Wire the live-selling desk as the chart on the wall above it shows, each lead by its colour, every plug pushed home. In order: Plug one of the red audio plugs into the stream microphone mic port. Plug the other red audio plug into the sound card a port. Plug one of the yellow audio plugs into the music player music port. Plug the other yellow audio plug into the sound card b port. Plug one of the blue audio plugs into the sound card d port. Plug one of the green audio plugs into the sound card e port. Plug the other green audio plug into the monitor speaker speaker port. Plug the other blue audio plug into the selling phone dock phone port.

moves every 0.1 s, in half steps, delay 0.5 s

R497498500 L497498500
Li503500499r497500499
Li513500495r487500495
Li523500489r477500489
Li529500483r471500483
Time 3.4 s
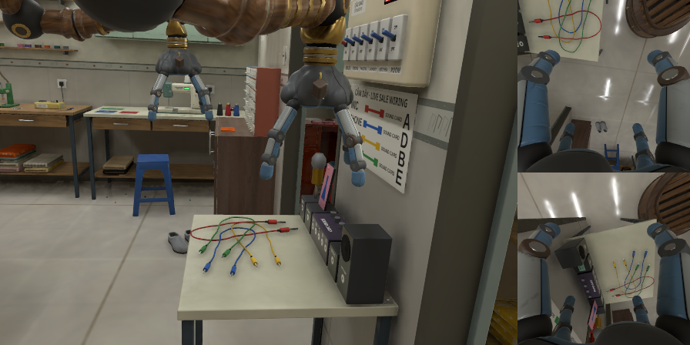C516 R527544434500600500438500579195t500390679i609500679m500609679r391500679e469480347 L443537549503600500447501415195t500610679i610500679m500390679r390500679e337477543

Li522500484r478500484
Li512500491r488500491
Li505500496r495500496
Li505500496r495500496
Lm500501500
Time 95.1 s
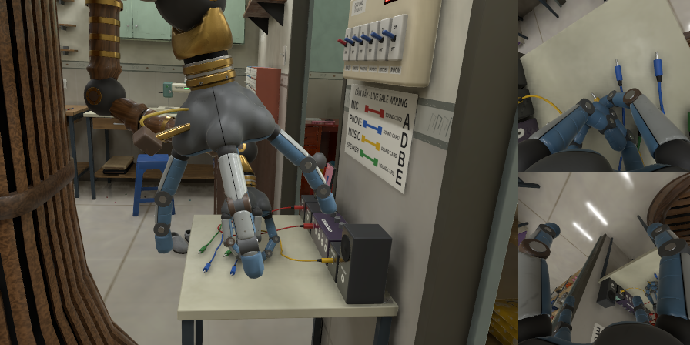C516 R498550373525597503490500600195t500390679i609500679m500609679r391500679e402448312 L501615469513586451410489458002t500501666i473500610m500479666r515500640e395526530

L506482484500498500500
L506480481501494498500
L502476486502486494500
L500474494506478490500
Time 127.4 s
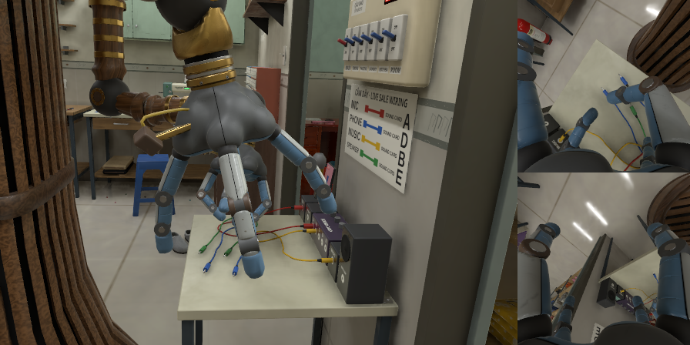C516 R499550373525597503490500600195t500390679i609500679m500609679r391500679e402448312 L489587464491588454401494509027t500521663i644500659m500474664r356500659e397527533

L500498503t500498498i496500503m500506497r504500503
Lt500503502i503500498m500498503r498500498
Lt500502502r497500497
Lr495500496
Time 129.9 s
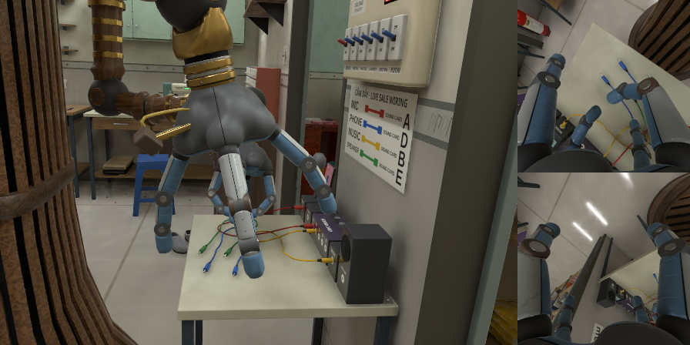C516 R499550373525597503490500600195t500390679i609500679m500609679r391500679e402448312 L493587470496590457400500510022t500521663i597500686m500479663r405500686e397527533

L496510507498500506500i483500500r506500500
L496512507496500507500i483500499r506500499
L498512506496500507500i483500499r505500499
L499510507496500507500i484500498r505500499
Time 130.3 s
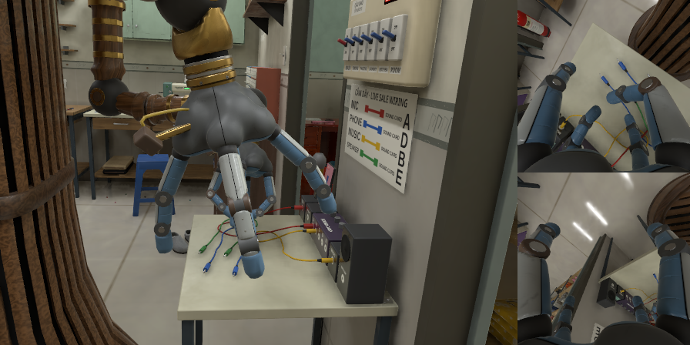C516 R499550373525597503490500600195t500390679i609500679m500609679r391500679e402448312 L493588470494590456400499510022t500521663i577500690m500479663r421500688e398527533

L498510506498500506500i484500497r506500499
L498508506497500503500i484500497r506500499
L498506506497500503500i484500496r505500499
L496504505497500503500i484500495r505500499
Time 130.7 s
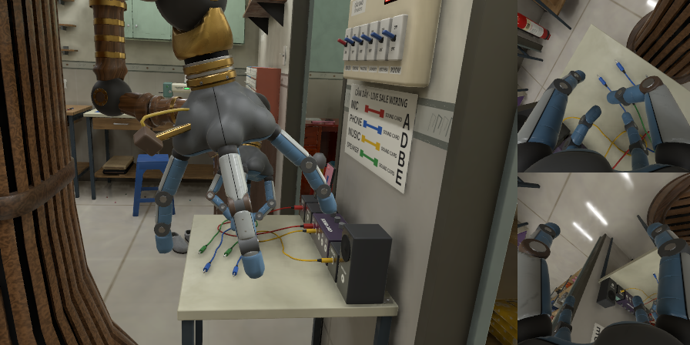C516 R499550373525597503490500600195t500390679i609500679m500609679r391500679e402448312 L492591471490588454401494510022t500521663i556500690m500479663r429500688e400527533

L497502503i485500495r504500498
Li485500494r504500498
Li485500493r504500498
Li486500493r505500498
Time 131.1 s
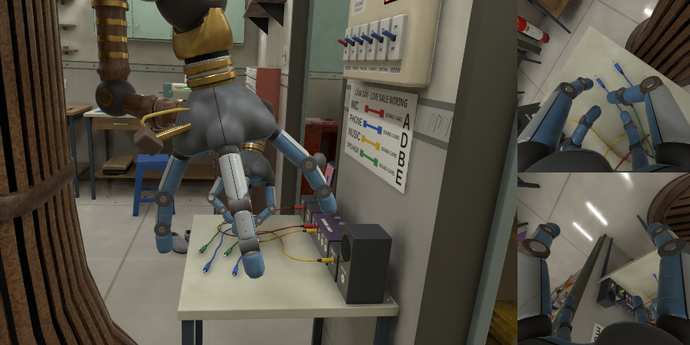C516 R499550373525597503490500600195t500390679i609500679m500609679r391500679e402448312 L492593472487587452401490510022t500521663i538500687m500479663r435500686e401527534

Li486500492r505500498
Li489500494r505500498
Li487500491r505500498
Li487500490r505500498
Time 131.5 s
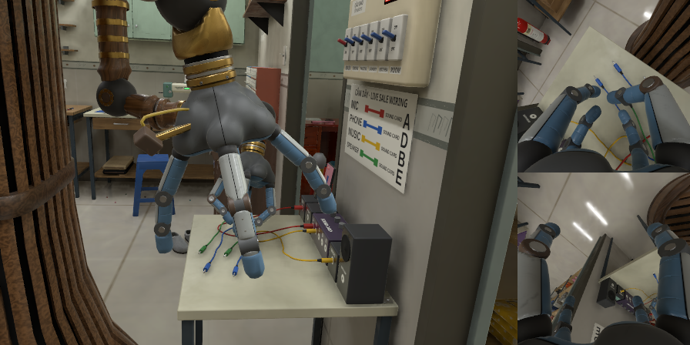C516 R499550373525597503490500600195t500390679i609500679m500609679r391500679e402448312 L492594472486586451401489510022t500521663i519500681m500479663r441500684e402527534

Li488500490r504500498
Li488500489
Li489500489
Li490500489
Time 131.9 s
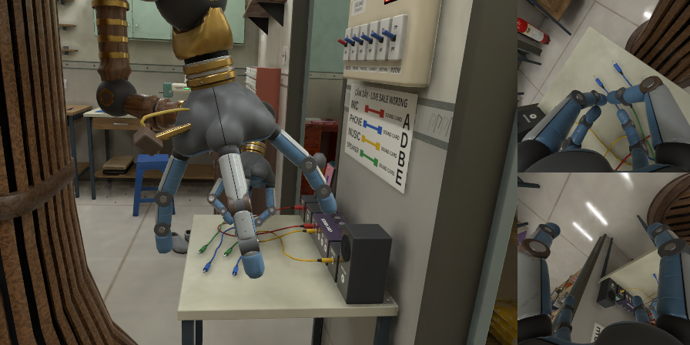C516 R499550373525597503490500600195t500390679i609500679m500609679r391500679e402448312 L492594472486586452401489510022t500521663i502500672m500479663r447500682e402527534

Li493500491
Li495500493
Li497500494
Li498500495
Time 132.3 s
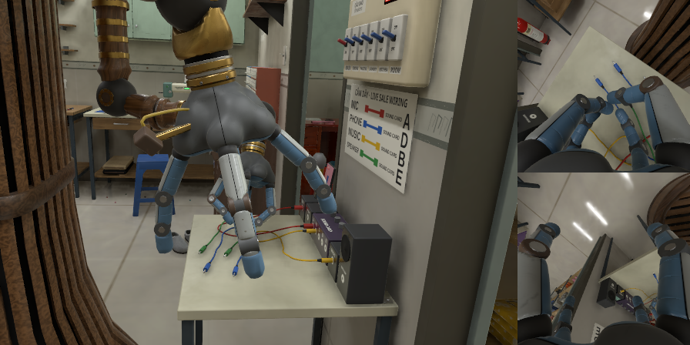C516 R499550373525597503490500600195t500390679i609500679m500609679r391500679e402448312 L492594472486586452401489510022t500521663i487500660m500479663r452500680e402527534

Li499500495
Li499500495
Li499500495r508500500
Li499500495r506500501
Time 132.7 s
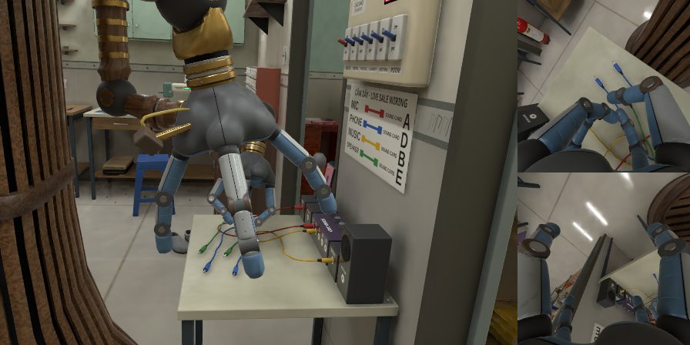C516 R499550373525597503490500600195t500390679i609500679m500609679r391500679e402448312 L492594472486586452401489510022t500521663i477500648m500479663r452500679e402527534

Li499500495r514500496
Li499500495r514500495
Li499500495r514500495
Li499500495r514500494
Li500500495r513500493
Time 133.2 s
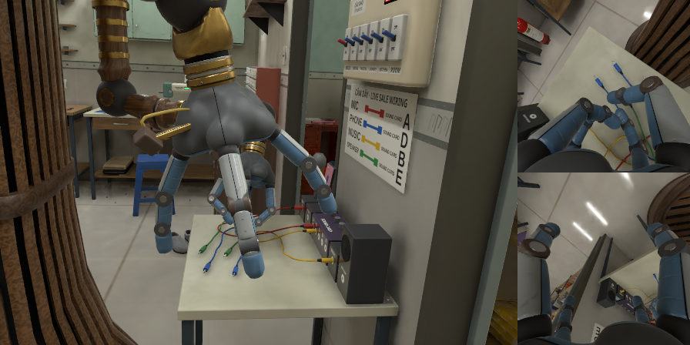C516 R499550373525597503490500600195t500390679i609500679m500609679r391500679e402448312 L492594472486586452401489510022t500521663i474500639m500479663r456500680e402527534

Li500500495r513500493
Li500500495r512500492
Li500500495r512500492
Li500500495r512500491
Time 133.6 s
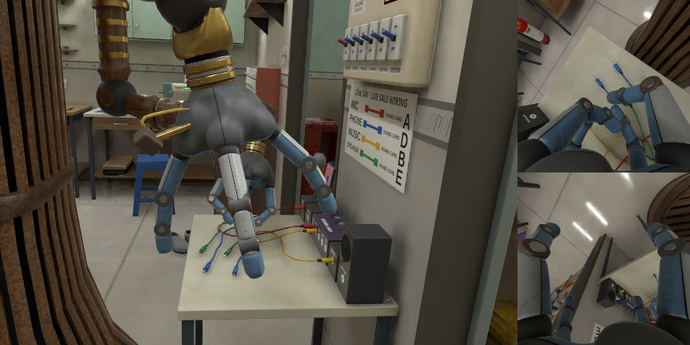C516 R499550373525597503490500600195t500390679i609500679m500609679r391500679e402448312 L492594472486586452401489510022t500521663i473500633m500479663r472500675e402527534

Li500500495r511500491
Li500500495r511500490
L497500500i501500495r510500490
L495508496i501500495r509500490
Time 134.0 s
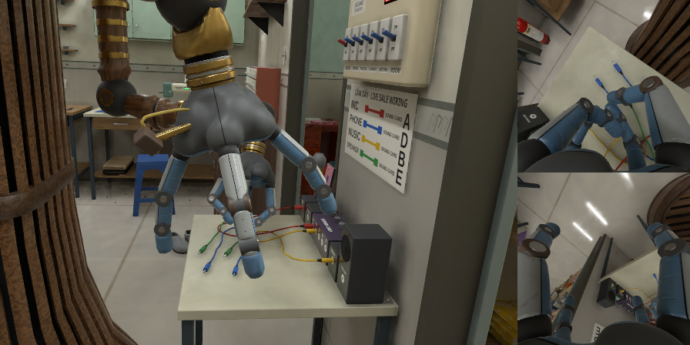C516 R499550373525597503490500600195t500390679i609500679m500609679r391500679e402448312 L492594472486586452401489510022t500521663i473500627m500479663r486500667e402527534

L496518489i501500495r509500489
L497532479r508500489
L495542469r508500489
L493546465r508500489
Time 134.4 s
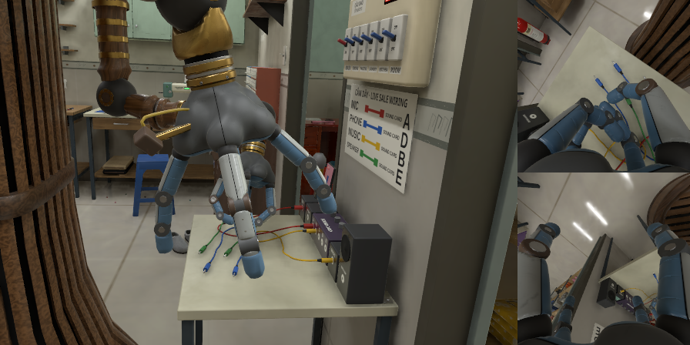C516 R499550373525597503490500600195t500390679i609500679m500609679r391500679e402448312 L492594472486586452401489510022t500521663i473500620m500479663r502500654e402527534

L495546466i501500502r508500489
L495544472r507500489
L496538478r507500489
L496530486498498499500
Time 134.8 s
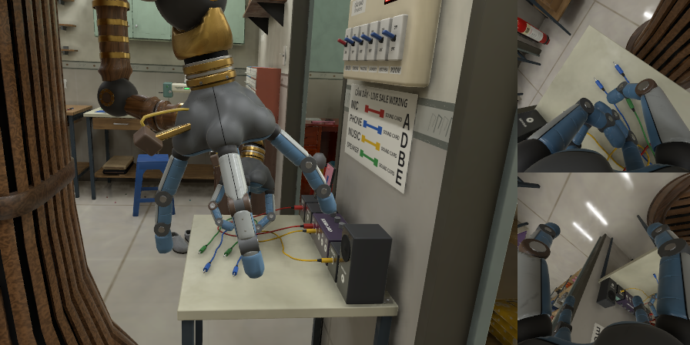C516 R498550373525597503490500600195t500390679i609500679m500609679r391500679e402448312 L492598469485586452401489510022t500521663i474500613m500479663r509500645e403527534

L497524492i501500503r507500489
L497518495
L497512497500500500500r507500489
L498506499
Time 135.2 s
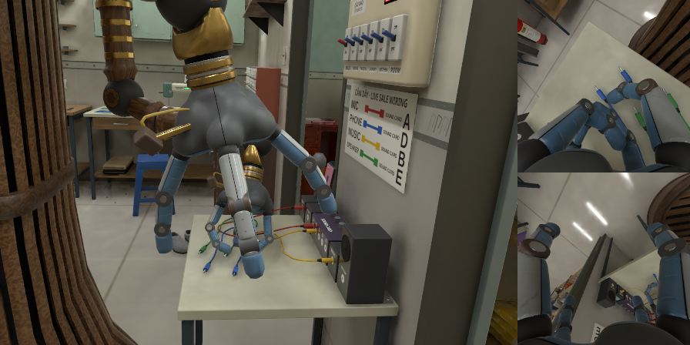C516 R499550373525597503490500600195t500390679i609500679m500609679r391500679e402448312 L491609462485586452401488510022t500521663i473500611m500479663r514500640e407527534

L500504500
L499502502
Lr507500488
hold
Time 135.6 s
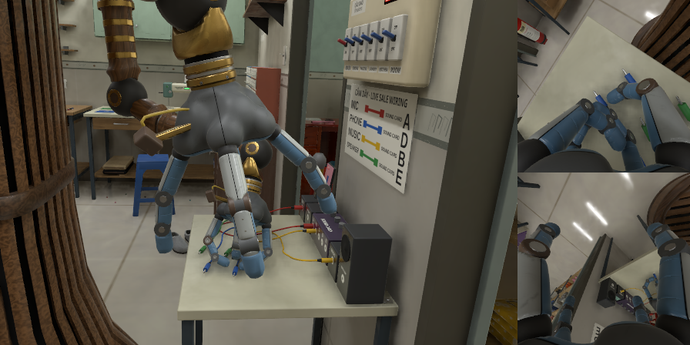C516 R499550373525597503490500600195t500390679i609500679m500609679r391500679e402448312 L491615459485586451401489509022t500521663i473500610m500479663r514500640e409527534

hold
Lt500493505m499506500
Lt500489502
Lt500487498m499506500
Lm500511491
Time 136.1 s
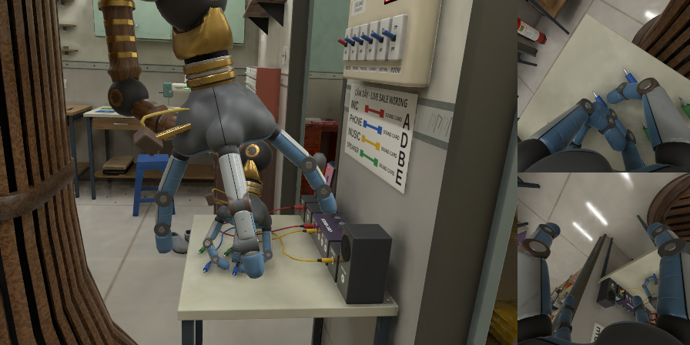C516 R499550373525597503490500600195t500390679i609500679m500609679r391500679e402448312 L491616459486586451401489509021t500521663i473500610m501480662r515500640e410526534

Lt500487497m500511491
Lt500484492
Lt500484490
Lm500514489
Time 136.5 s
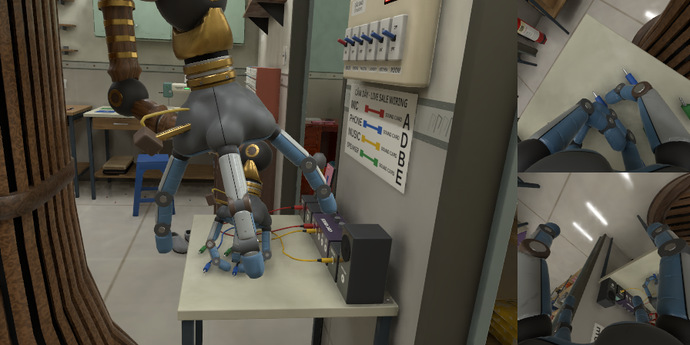C516 R499550373525597503490500600195t500390679i609500679m500609679r391500679e402448312 L491616459485586451401489510011t500515666i473500610m500484662r515500640e410526534

Lt500488490m501515488
Lm501516488
hold
hold
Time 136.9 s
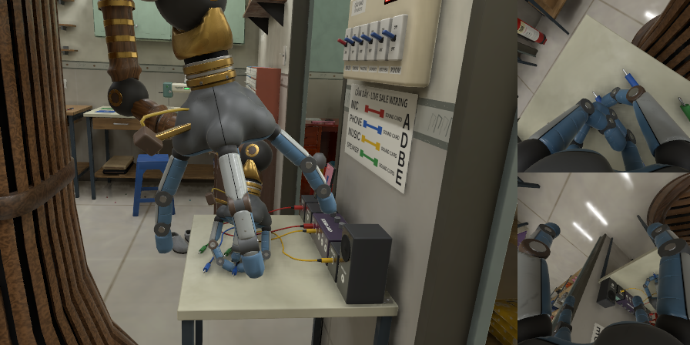C516 R498550373525597503490500600195t500390679i609500679m500609679r391500679e402448312 L491616459485586451401489510004t500507666i473500610m500483663r515500640e410526534

L500498500
L500494500
L498490496
L496486489
L496484478
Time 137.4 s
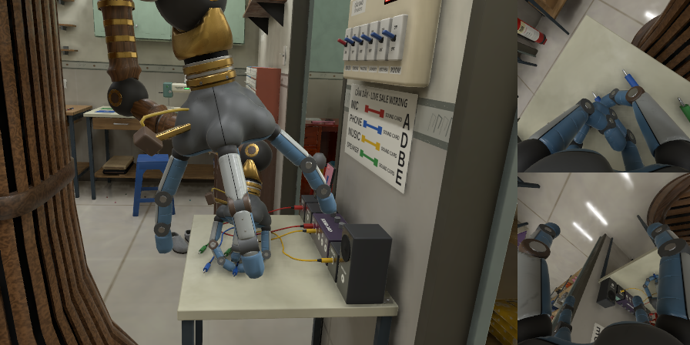C516 R498550373525597503490500600195t500390679i609500679m500609679r391500679e402448312 L491616459485586451401489510003t500505665i473500610m500482663r515500640e410526534

L495484469
L495484472498494499500
L496482480498486499500
L495480490501476498500
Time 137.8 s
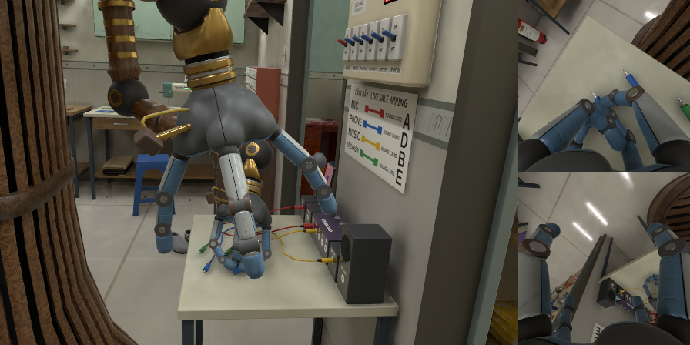C516 R499550373525597503490500600195t500390679i609500679m500609679r391500679e402448312 L491615458485586451401488509003t500505665i473500610m500482664r515500640e410527534

L499476502501468498500
L505482510500466497500
L515490516501464496500
L524494521503464497500e471500491
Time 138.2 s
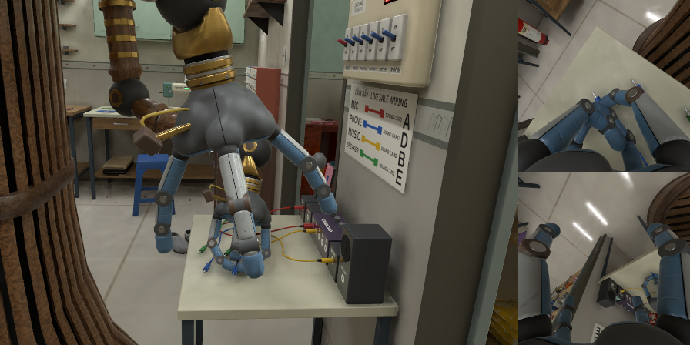C516 R499550373525597503490500600195t500390679i609500679m500609679r391500679e402448312 L490611451487586451401489506004t500505665i473500610m500482664r515500640e409527534

L527496524501464498500e478500489
L530498523503464497500e481498491
L526498522503466497500
L526496522503466497500
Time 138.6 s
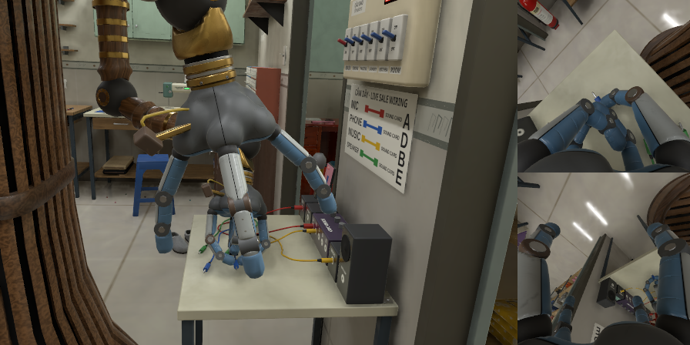C516 R498550373525597503490500600195t500390679i609500679m500609679r391500679e402448312 L491607451498587450402490486004t500505665i473500610m500482664r515500640e401527533

L526498522503464497500
L526498522504464498500
L528498522504464498500
L530498523503464497500
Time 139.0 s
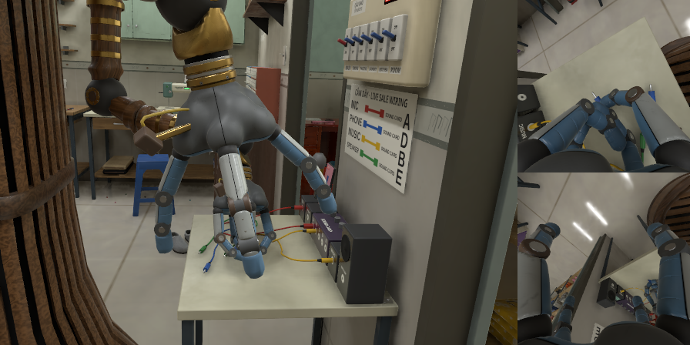C516 R499550373525597503490500600195t500390679i609500679m500609679r391500679e402448312 L499607457515588454411492456003t500505665i473500610m500482664r515500640e394526531

L527498524501464498500
L527496521503466500500
L528496522504466498500
L527498524504464498500
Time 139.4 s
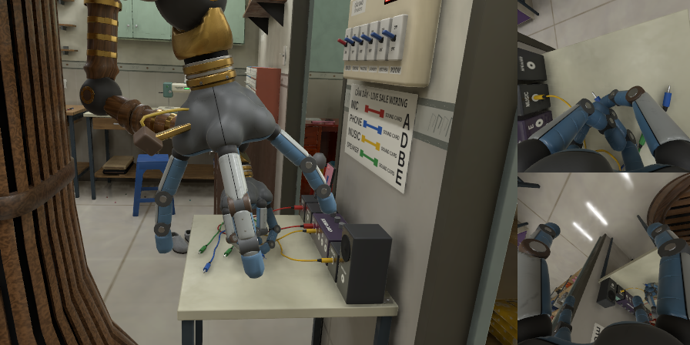C516 R498550373525597503490500600195t500390679i609500679m500609679r391500679e402448312 L505606461525588461424493436003t500505665i473500610m500482664r515500640e392526530

L527498524503464500500
L528496522503466500500
L528496522503466500500
L527498521503464500500
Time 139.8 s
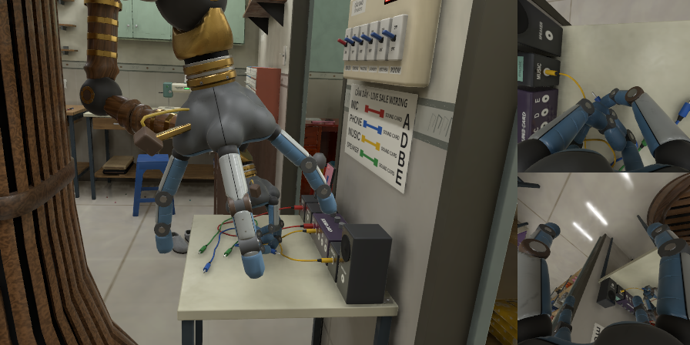C516 R499550373525597503490500600195t500390679i609500679m500609679r391500679e402448312 L513606467536589472447495416004t500505665i473500610m500482664r515500640e394526529

L528498522503464500500
L528496522502464501500
L528498522503466503500
L531498519502472501500
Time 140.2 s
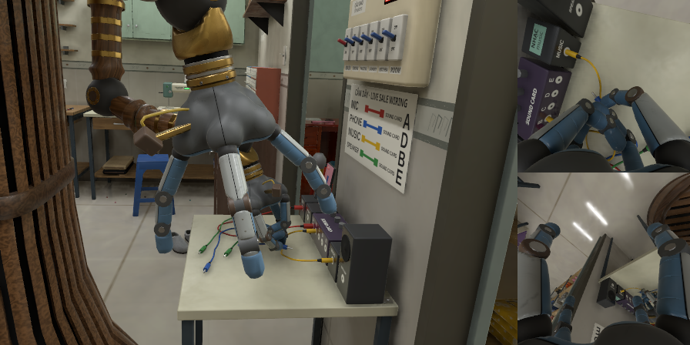C516 R499550373525597503490500600195t500390679i609500679m500609679r391500679e402448312 L519606472541589483468497405004t500505665i473500610m500482664r515500640e398526530

L532500515502478501500
L528502511502486501500
L519504506
hold
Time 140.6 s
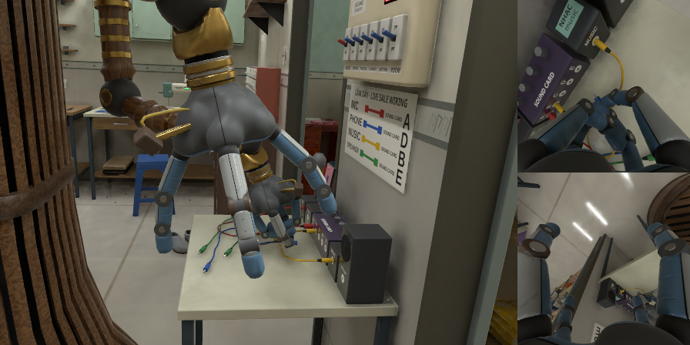C516 R499550373525597503490500600195t500390679i609500679m500609679r391500679e402448312 L526606477544590497496499400003t500505665i473500610m500482664r515500640e406527532

L500498503
hold
hold
L507498501500502500500
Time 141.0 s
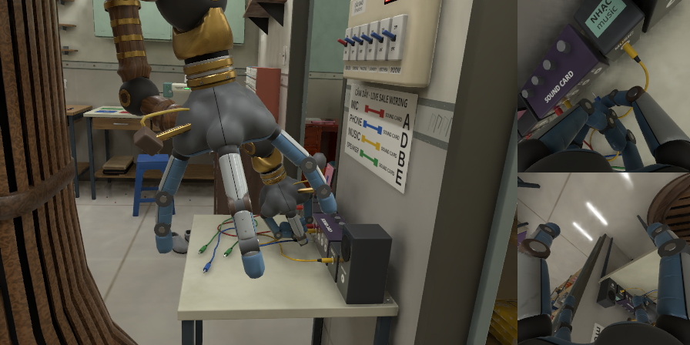C516 R499550373525597503490500600195t500390679i609500679m500609679r391500679e402448312 L533607480542590506514500401003t500504665i473500610m500482664r515500640e419525535

L513498501499504502500
L514498502
L514498502
L511498502
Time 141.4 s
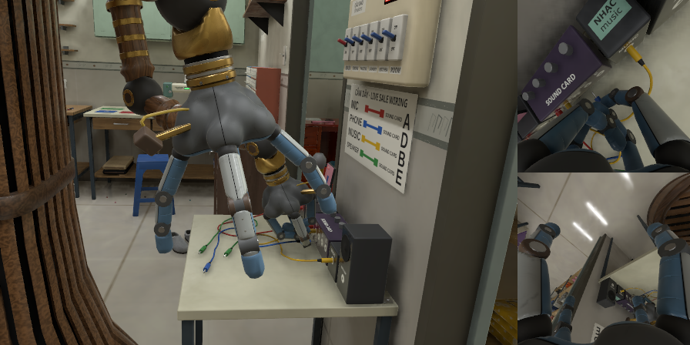C516 R498550373525597503490500600195t500390679i609500679m500609679r391500679e402448312 L534607480542590506513500401004t500505665i473500610m500482664r515500640e420525535

L506498502
L503498503
hold
L499498502
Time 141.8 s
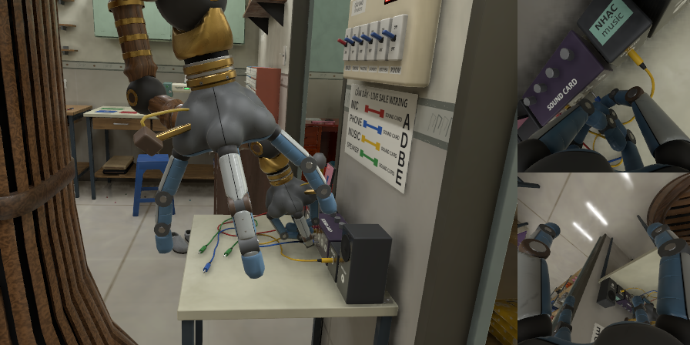C516 R499550373525597503490500600195t500390679i609500679m500609679r391500679e402448312 L536607480542591505512500401004t500505665i473500610m500482664r515500640e423525536

hold
hold
L502498501
L506498502
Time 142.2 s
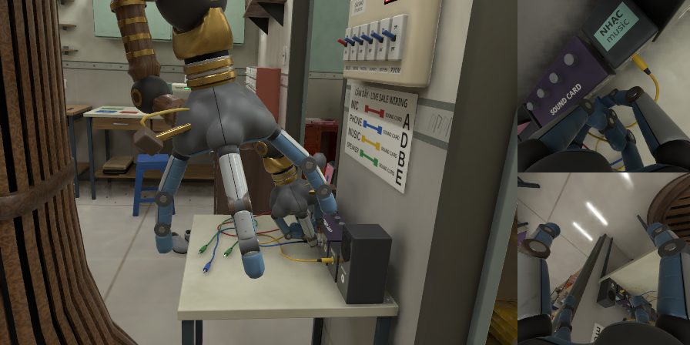C516 R499550373525597503490500600195t500390679i609500679m500609679r391500679e402448312 L539607480542591505512500401003t500505665i473500610m499482664r515500640e425524536

L506498505
L505498507
L503496505
L506494502
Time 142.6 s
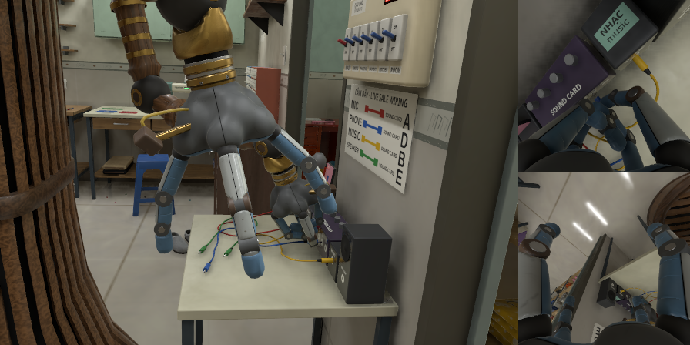C516 R499550373525597503490500600195t500390679i609500679m500609679r391500679e402448312 L539607480542591505512500401003t500504665i473500610m499482664r515500640e425524536

L506496500
L506498500
L504500498
L503500500
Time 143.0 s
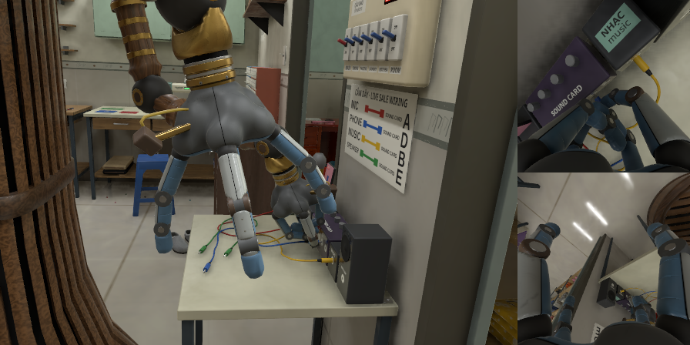C516 R498550373525597503490500600195t500390679i609500679m500609679r391500679e402448312 L539607481542591505511500401004t500505665i473500610m499482664r515500640e426524536

L502502501
L502502504
L499498504
L499496504
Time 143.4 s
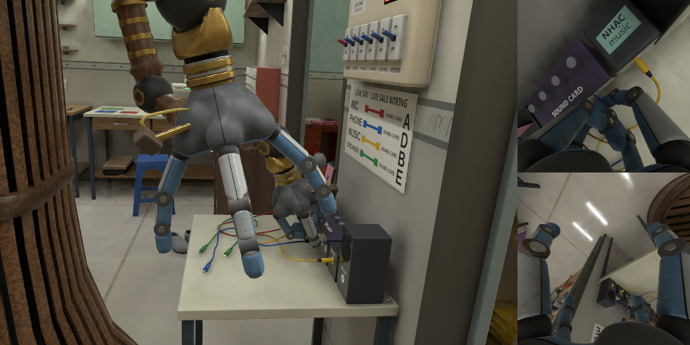C516 R499550373525597503490500600195t500390679i609500679m500609679r391500679e402448312 L540607480542591505512500401004t500505665i473500610m498482664r515500640e427524536

hold
hold
Lt500510501m500494499
Lt500510502m502492502
